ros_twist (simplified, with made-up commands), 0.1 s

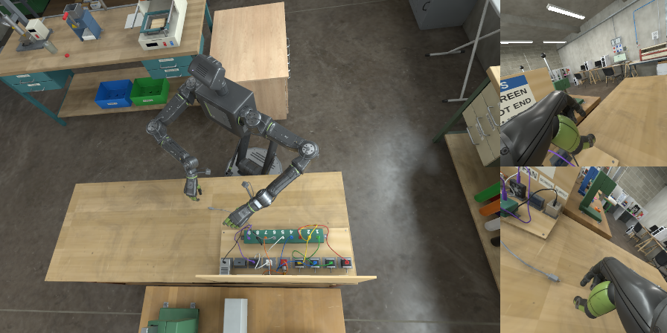R 488 111 94, 2 8 -100, 92 39 5, 11, tips 15 28 124, 15 65 126, 6 43 74, -10 40 66, -21 39 60. L 501 387 231, 43 -45 -78, -88 0 -48, 23, tips 15 -21 125, 15 -73 125, 7 -44 74, -10 -40 66, -21 -39 60. Base. Camera 584 828 1492, -26 -38 -89, -61 78 -15

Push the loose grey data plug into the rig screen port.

right_twist: {linear: {x: -0.001, y: 0.182, z: -0.085}, angular: {x: -0.18, y: 0.06, z: 0.15}}
right_gripper: {position: 0.012}
right_thumb: {thumb_x: 0.000, thumb_y: 0.000, thumb_z: 0.000}
right_index: {index_x: 0.000, index_y: 0.000, index_z: 0.000}
right_middle: {middle_x: 0.000, middle_y: 0.000, middle_z: 0.000}
right_ring: {ring_x: 0.000, ring_y: 0.000, ring_z: 0.000}
right_little: {little_x: 0.000, little_y: 0.000, little_z: 0.000}
left_twist: {linear: {x: -0.001, y: 0.004, z: -0.002}, angular: {x: 0.00, y: 0.00, z: 0.00}}
left_gripper: {position: 0.023}
left_thumb: {thumb_x: 0.000, thumb_y: 0.000, thumb_z: 0.000}
left_index: {index_x: 0.000, index_y: 0.000, index_z: 0.000}
left_middle: {middle_x: 0.000, middle_y: 0.000, middle_z: 0.000}
left_ring: {ring_x: 0.000, ring_y: 0.000, ring_z: 0.000}
left_little: {little_x: 0.000, little_y: 0.000, little_z: 0.000}
cmd_vel: {linear: {x: 0.000, y: 0.000}, angular: {z: 0.00}}
